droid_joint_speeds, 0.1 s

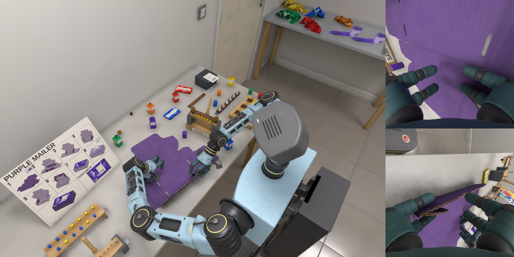R joints 69 55 -103 120 83 -29 -28, 363 -28 56, 6 70 -71, 5 71 70, 48, tips 19 -32 116, 19 32 115, -19 32 116, -19 -32 116. L joints 60 25 -76 60 99 -62 -70, 549 52 15, -3 -57 -82, 4 82 -57, 38, tips 19 27 112, 19 -27 112, -19 -27 112, -19 27 112. Torso joints 707. Base. Camera 2 480 1117, 40 -53 -75, -78 -62 2

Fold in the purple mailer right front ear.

[-0.06, 0.53, 0.05, 0.09, 0.64, -0.06, -0.87, 0.57, 0.000, 0.000, 0.000, 0.000, 0.000, 0.000, 0.000, 0.000, 0.000, 0.000, 0.000, 0.000, 0.00, 0.00, 0.00, 0.01, 0.00, 0.00, 0.01, 0.63, 0.000, 0.000, 0.000, 0.000, 0.000, 0.000, 0.000, 0.000, 0.000, 0.000, 0.000, 0.000, 0.000, 0.000, 0.000, 0.00]
